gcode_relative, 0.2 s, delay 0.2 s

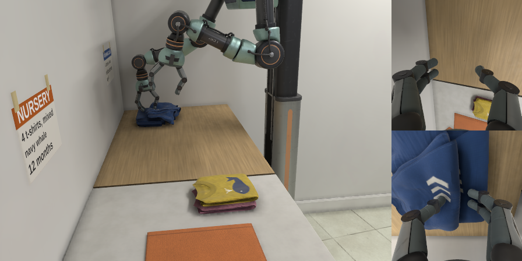R 496 -259 67, -11 0 -99, 99 -12 -11, 42, tips 0 -30 145, 12 29 147, -12 29 146. L 397 220 264, 26 -14 -96, -97 1 -26, 71, tips 0 45 146, 12 -43 146, -12 -44 147. Base. Camera 383 1406 518, -7 -94 -33, -100 9 -4

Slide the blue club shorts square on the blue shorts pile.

T1 G91 G1 X0.0 Y-0.2 Z-0.7 A0.0 B0.0 C0.0 S42.0
T2 G91 G1 X0.0 Y0.0 Z0.0 A0.0 B0.0 C0.0 S71.5
